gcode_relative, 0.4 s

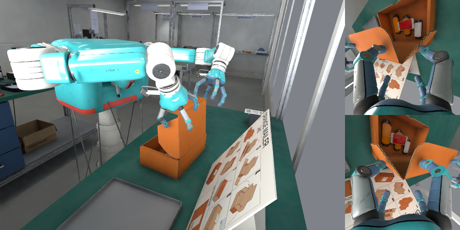R 548 -142 235, -4 57 -82, 51 72 47, 90, tips 0 -52 123, 53 0 123, 0 52 123, -52 0 123. L 531 86 235, 4 -58 -81, -62 62 -48, 89, tips 0 52 123, 52 0 123, 0 -51 123, -52 0 123. Base. Camera 857 -648 475, -52 77 -37, 82 57 5

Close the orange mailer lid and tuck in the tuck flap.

T1 G91 G1 X-17.8 Y21.1 Z-13.1 A-1.0 B-1.8 C2.7 S90.6
T2 G91 G1 X-13.7 Y-23.4 Z-13.3 A1.4 B-1.8 C-2.9 S89.9
